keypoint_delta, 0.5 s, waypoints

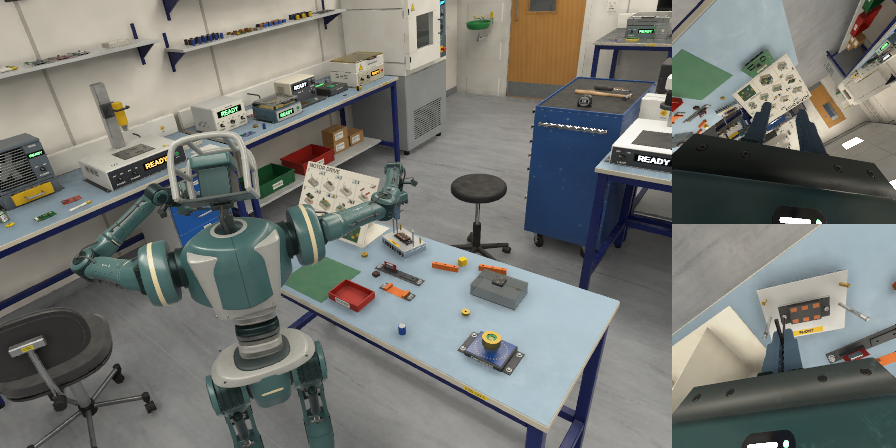R 137 974 1717, 0 100 0, 50 0 -87, 3. L -571 743 1557, 49 55 68, -27 -65 71, 36. Base. Camera 1883, -6 50 87, 99 12 0

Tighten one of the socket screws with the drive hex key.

R500505500502501496498501504 L500500500 B500500500
